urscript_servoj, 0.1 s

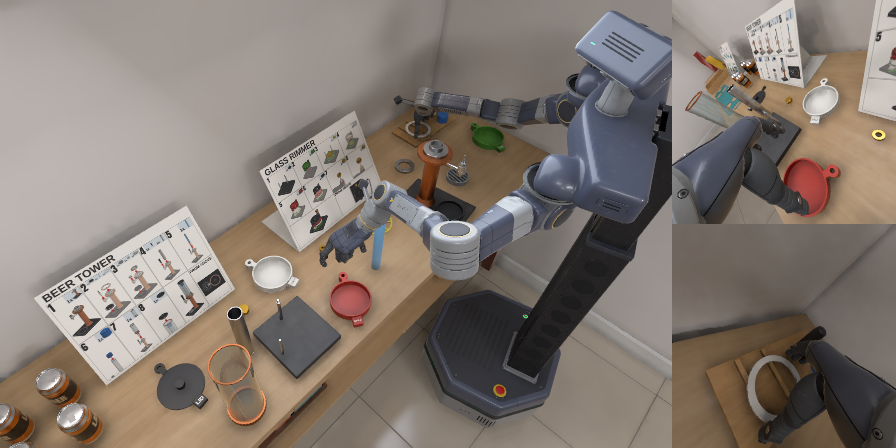R joints 35 54 -60 46 8 -78 85, 607 -433 35, 0 0 -100, 26 -97 0, 96, tips 15 -16 121, 21 110 122, 4 110 123, -13 111 119, -28 108 100. L joints 62 98 -113 101 54 -69 102, 500 382 171, 0 0 -100, -64 -76 0, 96, tips 15 13 123, 24 -105 125, 7 -106 125, -10 -41 66, -22 -39 59. Torso joints 609. Base. Camera 133 1056 1196, 33 -56 -76, -87 -50 0
servoj([0.6147, 0.9398, -1.0501, 0.8058, 0.1311, -1.3625, 1.4896]) # right
rq_move(0) # right
set_thumb([0.015, -0.016, 0.121]) # right
set_index([0.021, 0.110, 0.122]) # right
set_middle([0.004, 0.110, 0.123]) # right
set_ring([-0.013, 0.111, 0.119]) # right
set_little([-0.028, 0.108, 0.100]) # right
servoj([1.0863, 1.7154, -1.9645, 1.7575, 0.9445, -1.2046, 1.7728]) # left
rq_move(0) # left
set_thumb([0.015, 0.013, 0.123]) # left
set_index([0.024, -0.105, 0.125]) # left
set_middle([0.007, -0.106, 0.125]) # left
set_ring([-0.010, -0.041, 0.066]) # left
set_little([-0.022, -0.039, 0.059]) # left
set_torso([0.609])
set_base([0.000, 0.000, 0.0000])

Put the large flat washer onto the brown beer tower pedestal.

servoj([0.6047, 0.9295, -1.0494, 0.7783, 0.1226, -1.3346, 1.5010]) # right
set_index([0.021, 0.110, 0.121]) # right
set_ring([-0.013, 0.111, 0.120]) # right
set_little([-0.028, 0.109, 0.099]) # right
set_index([0.024, -0.106, 0.124]) # left
set_little([-0.021, -0.039, 0.059]) # left
set_base([0.000, 0.000, 0.0001])
